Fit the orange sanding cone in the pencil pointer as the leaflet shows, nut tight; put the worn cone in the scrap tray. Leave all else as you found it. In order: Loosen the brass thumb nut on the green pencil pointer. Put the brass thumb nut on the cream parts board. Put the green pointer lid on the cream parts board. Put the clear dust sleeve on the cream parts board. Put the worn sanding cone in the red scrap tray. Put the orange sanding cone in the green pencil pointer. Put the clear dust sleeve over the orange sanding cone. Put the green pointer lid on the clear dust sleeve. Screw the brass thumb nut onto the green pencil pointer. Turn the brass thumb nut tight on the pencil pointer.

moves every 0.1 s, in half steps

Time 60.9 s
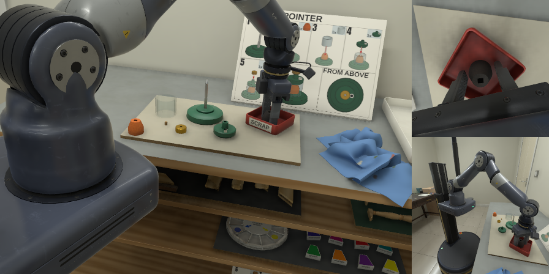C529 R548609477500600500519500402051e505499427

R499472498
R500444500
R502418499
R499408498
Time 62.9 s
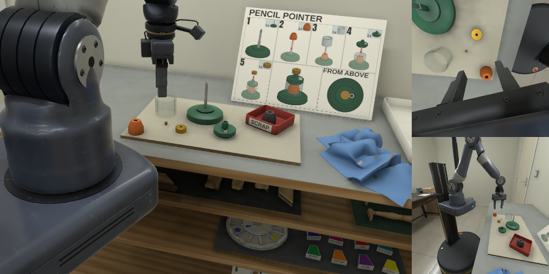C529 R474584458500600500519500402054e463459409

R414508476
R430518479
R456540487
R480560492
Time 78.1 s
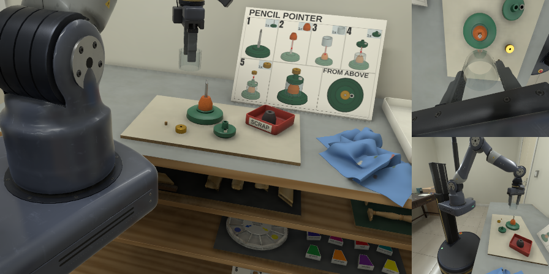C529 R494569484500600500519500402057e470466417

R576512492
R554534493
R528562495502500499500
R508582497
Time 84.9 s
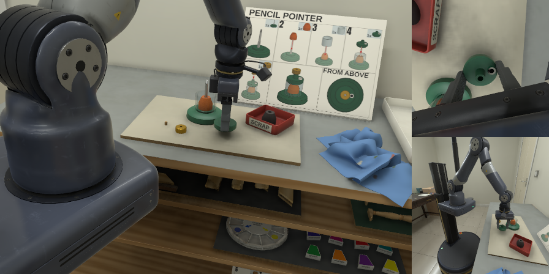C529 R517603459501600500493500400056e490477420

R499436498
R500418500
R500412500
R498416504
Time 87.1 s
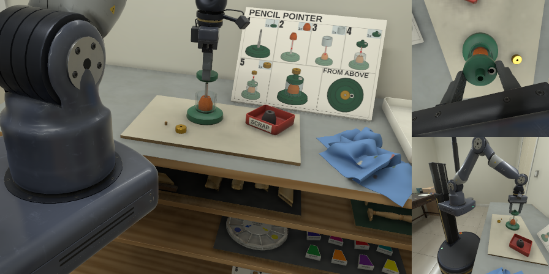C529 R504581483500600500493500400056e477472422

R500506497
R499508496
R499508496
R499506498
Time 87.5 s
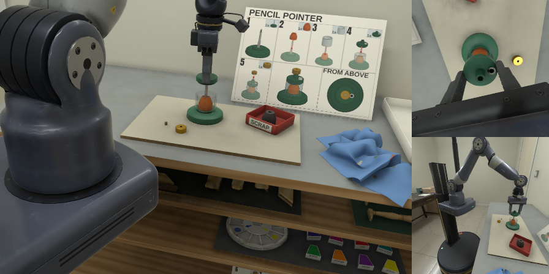C529 R504583483500600500493500400056e477473423

R500504500
hold
R499500498
hold
R499500496
hold
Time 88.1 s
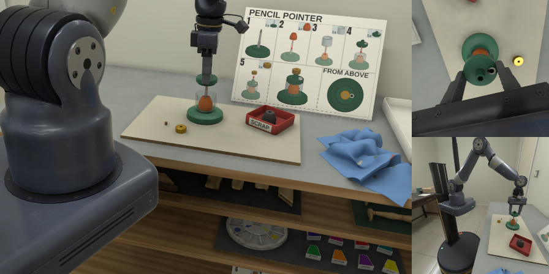C529 R504583483501600500493500400056e477473423

R502500496
R502500499
R502502499
R499502498
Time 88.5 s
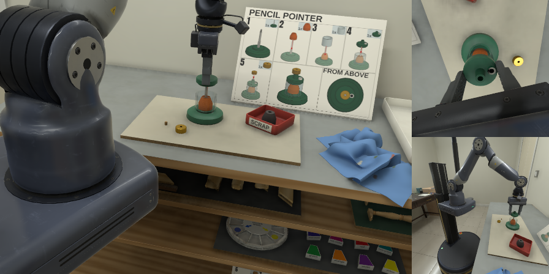C529 R504584483500600500493500400056e477473423

R499500498
hold
hold
R500514497
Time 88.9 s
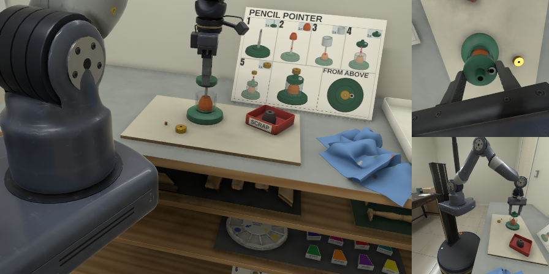C529 R504584483500600500493500400056e477473423

R500530497
R500534497
R499530498
R499520498
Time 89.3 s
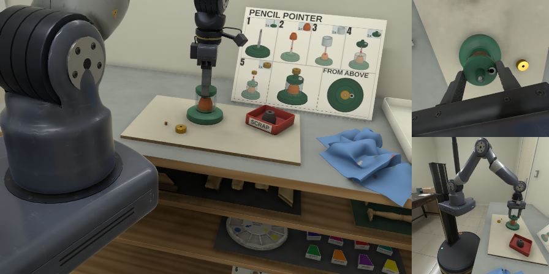C529 R504592483500600500493500400056e479477426

hold
R500500497
hold
hold
R500500497500500500517
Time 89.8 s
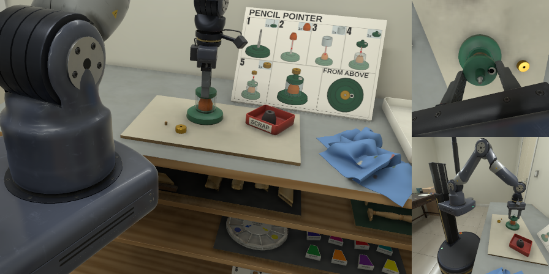C529 R504592483500600500493500400056e479477427

hold
hold
hold
R499498498
hold
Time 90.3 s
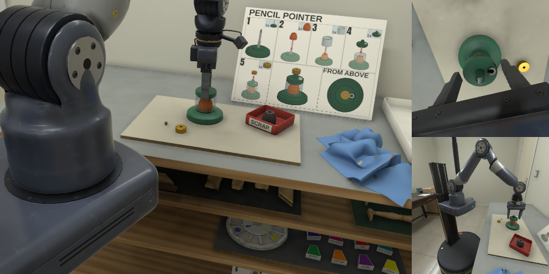C529 R504592483500600500493500400073e479477427

R499482498501498502500
R500456500501494502500
R498438494500490500497
R492432486500488500500
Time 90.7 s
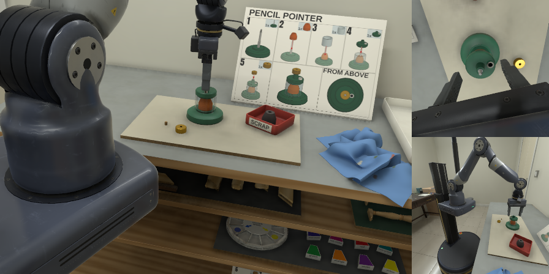C529 R504586483500600500496500400073e478473423

R483444470500488500491
R471466452500488500500
R461484435500488500489
R456494428500488500500
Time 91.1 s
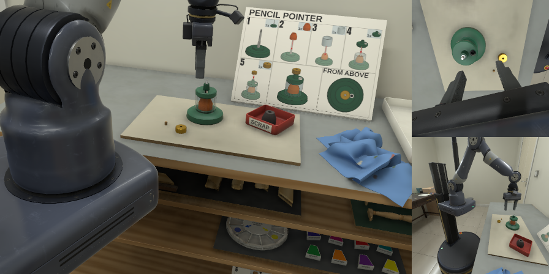C529 R498577473500600500507500400052e473464414

R458508432500486500492
R465522444500486500500
R474540457500488500500
R486554473498488501500
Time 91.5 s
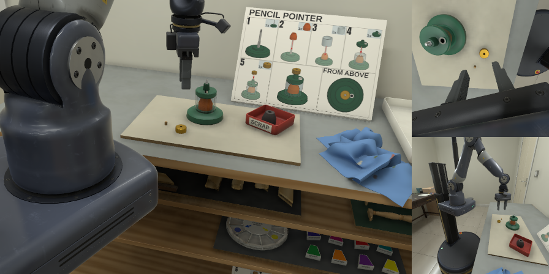C529 R490581461500600501516501401044e469461409

R492572486498488501500
R497586492500488500500
R499580496500488500500
R500558497501490502500
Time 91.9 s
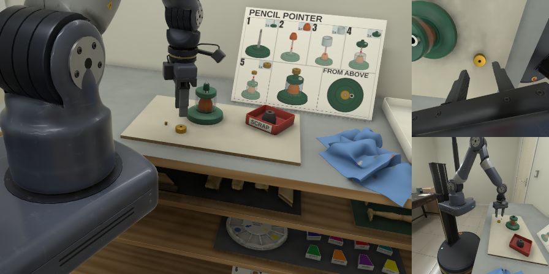C529 R489599459500600499526499403044e473469420

R500532500
R500512500
hold
R500498497
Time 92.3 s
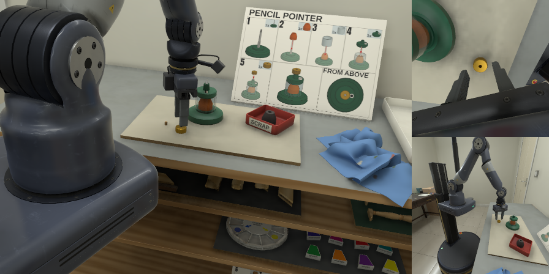C529 R489603460499600500528500404044e475471422

hold
R500506497
R502520499
R500528500499500498500
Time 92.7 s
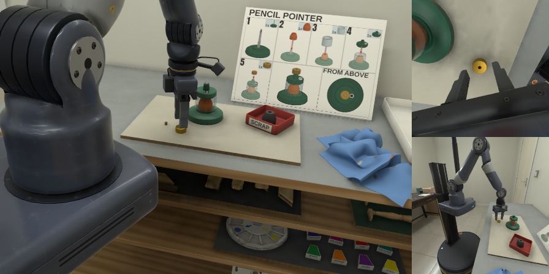C529 R489605460499600500528500404044e475473424

R499526498
R500518497
R500510497
hold
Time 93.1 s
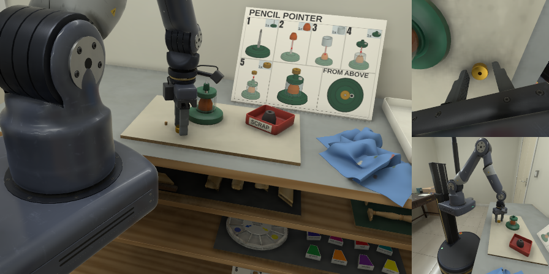C529 R489610460500600500528500404044e476476426

hold
R500500497502500499460
R500500497500500500460
R499498498500500500462
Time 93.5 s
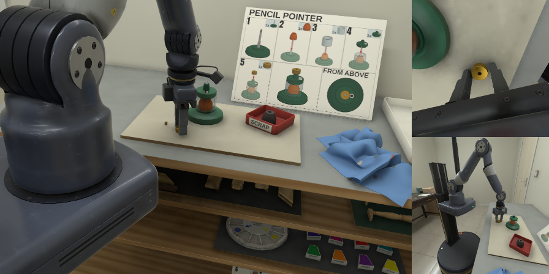C529 R489610460500600500528500404034e476476427

hold
hold
hold
R502496499
R502488499
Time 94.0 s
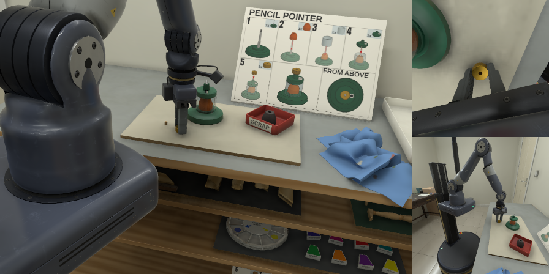C529 R489610460500600500528500404027e476476426

R500476497
R500466497
R500456500500498500500
R500436500500488500500
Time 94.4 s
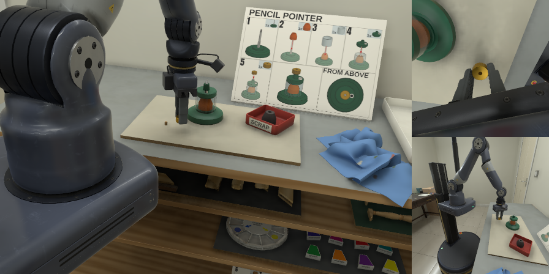C529 R489601460501600500529500404027e474471422

R500418500501478502500
R503412500501474502500
R504418502498472501500
R508430511500474500500
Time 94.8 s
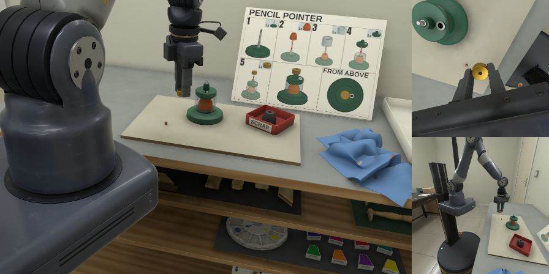C529 R490583460500600500548500412027e470462411

R514444522500476500500
R522460534500476500500
R529474543500476500500
R537488555500476500500
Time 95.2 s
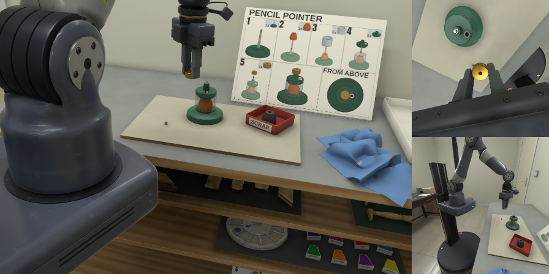C529 R495575469500600500563500422027e470461410

R543496563500474500500
R543506563500474500500
R538514556500474500500
R526524536503478500500
